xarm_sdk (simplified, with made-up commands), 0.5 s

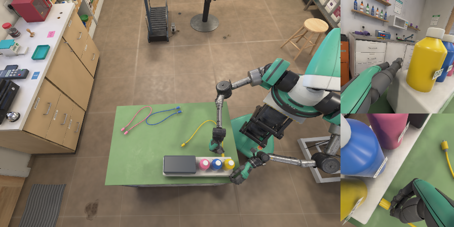R 585 -162 50, -28 63 -72, 53 -52 -66, 1, tips 14 34 126, 23 51 125, 6 49 126, -10 42 58, -22 41 53. L 653 -52 41, 49 -65 -59, -87 -42 -26, 0, tips 64 -96 80, 23 -85 106, 4 -84 111, -13 -79 105, -32 -69 91. Base. Camera 950 -203 1120, -30 -34 -89, -67 74 -6
right.set_servo_cartesian([584.8, -161.7, 50.2, -137.4, -10.8, 35.9])
right.set_gripper_position(9)
right.move_thumb(14.3, 33.8, 126.1)
right.move_index(22.7, 50.5, 125.5)
right.move_middle(5.7, 49.1, 126.4)
right.move_ring(-9.9, 42.0, 58.1)
right.move_little(-22.0, 41.2, 52.8)
left.set_servo_cartesian([652.6, -52.3, 41.5, -156.1, -50.1, -82.9])
left.set_gripper_position(0)
left.move_thumb(64.4, -95.6, 80.0)
left.move_index(23.0, -84.6, 106.0)
left.move_middle(4.5, -84.4, 111.3)
left.move_ring(-13.5, -78.6, 105.4)
left.move_little(-31.7, -68.6, 91.1)
base.move(0.0, 0.0, 0.0)

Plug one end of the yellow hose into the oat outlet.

right.set_servo_cartesian([589.3, -151.2, 52.4, -137.2, -11.6, 35.8])
right.set_gripper_position(0)
right.move_thumb(18.3, 68.3, 111.6)
right.move_index(20.1, 37.2, 119.6)
right.move_middle(4.4, 34.6, 117.9)
right.move_ring(-9.9, 43.0, 57.3)
right.move_little(-21.3, 41.6, 51.5)
left.set_servo_cartesian([645.6, -61.0, 37.9, -156.2, -50.1, -83.9])
left.move_thumb(64.7, -95.5, 80.0)
left.move_index(23.0, -67.6, 100.8)
left.move_middle(4.5, -84.8, 111.9)
left.move_little(-31.6, -68.8, 91.1)
